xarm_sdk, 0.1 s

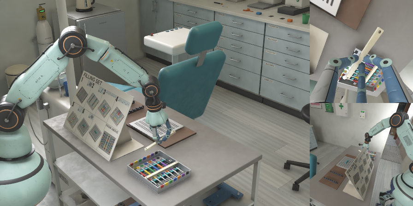R 494 -292 99, 13 -5 -99, -1 -100 5, 14, tips 0 -16 146, 11 8 145, -12 8 145. Base. Camera -466 -1467 1015, 56 70 -44, 77 -63 -3
arm.set_servo_cartesian([493.9, -291.8, 98.5, 177.2, -7.4, -0.1])
arm.set_gripper_position(81)
arm.move_thumb(0.0, -16.3, 146.4)
arm.move_index(11.2, 8.1, 144.9)
arm.move_middle(-11.7, 8.1, 145.1)
base.move(0.0, 0.0, 0.0)

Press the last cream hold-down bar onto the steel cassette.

arm.set_servo_cartesian([453.3, -324.1, 89.4, 178.0, -3.0, -0.2])
arm.set_gripper_position(0)
arm.move_thumb(0.0, -11.7, 144.5)
arm.move_index(9.7, 6.2, 144.5)
arm.move_middle(-10.4, 6.0, 144.3)
base.move(0.0, 0.2, 0.0)
